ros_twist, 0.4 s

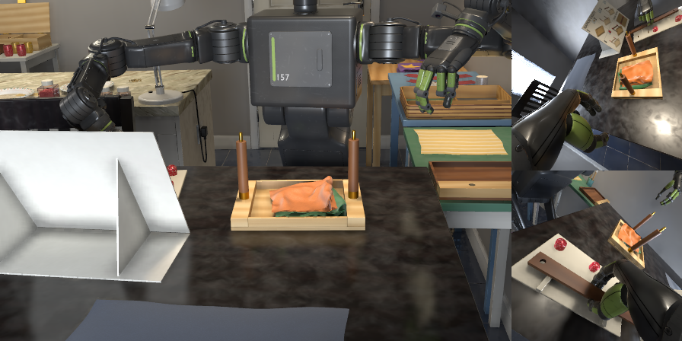R 446 -323 946, 0 0 -100, -25 97 0, 22, tips 15 28 124, 24 65 126, 6 65 125, -10 40 59, -21 39 54. L 409 343 1144, 1 0 -100, -75 66 0, 42, tips 15 -19 124, 24 -75 125, 7 -76 125, -10 -40 66, -21 -40 59. Base. Camera 1694 336 1482, -90 -26 -35, -27 96 -4

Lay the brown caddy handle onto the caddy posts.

right_twist: {linear: {x: 0.000, y: -0.003, z: 0.083}, angular: {x: 0.00, y: 0.00, z: 0.00}}
right_gripper: {position: 0.008}
right_thumb: {thumb_x: 0.000, thumb_y: -0.013, thumb_z: 0.008}
right_index: {index_x: 0.002, index_y: 0.006, index_z: 0.003}
right_middle: {middle_x: -0.001, middle_y: 0.007, middle_z: 0.005}
right_ring: {ring_x: 0.000, ring_y: 0.003, ring_z: -0.006}
right_little: {little_x: -0.001, little_y: 0.003, little_z: -0.003}
left_twist: {linear: {x: 0.000, y: 0.000, z: 0.000}, angular: {x: 0.00, y: 0.00, z: 0.00}}
left_gripper: {position: 0.042}
left_thumb: {thumb_x: 0.000, thumb_y: 0.000, thumb_z: 0.000}
left_index: {index_x: 0.000, index_y: 0.000, index_z: 0.000}
left_middle: {middle_x: 0.000, middle_y: 0.000, middle_z: 0.000}
left_ring: {ring_x: 0.000, ring_y: 0.000, ring_z: 0.000}
left_little: {little_x: 0.000, little_y: 0.000, little_z: 0.000}
cmd_vel: {linear: {x: 0.000, y: 0.000}, angular: {z: 0.000}}
